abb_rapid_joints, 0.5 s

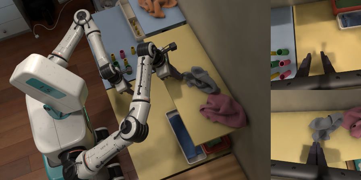R joints 124 2 -96 63 93 -93 73, 586 -11 380, 49 -13 -86, -24 -97 1, 2. L joints 105 43 -104 135 -105 80 -86, 392 141 131, 35 0 -94, 0 -100 1, 36. Torso joints 302. Base. Camera 267 -600 1515, 9 46 -88, 93 -35 -9
T_ROB_R: MoveAbsJ [123.7,1.6,-96.3,62.7,93.0,-92.8,72.6], vmax, fine, tool0;
T_ROB_R: g_MoveTo 1.9;
T_ROB_L: MoveAbsJ [105.5,42.8,-104.1,134.9,-105.0,80.1,-85.9], vmax, fine, tool0;
T_ROB_L: g_MoveTo 35.6;
Set_torso [301.9];
Set_base [0.0,0.0,0.0];

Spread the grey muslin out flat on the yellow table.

T_ROB_R: MoveAbsJ [125.2,0.4,-94.8,59.2,93.7,-94.8,69.8], vmax, fine, tool0;
T_ROB_R: g_MoveTo 0.3;
Set_base [0.2,0.0,0.0];
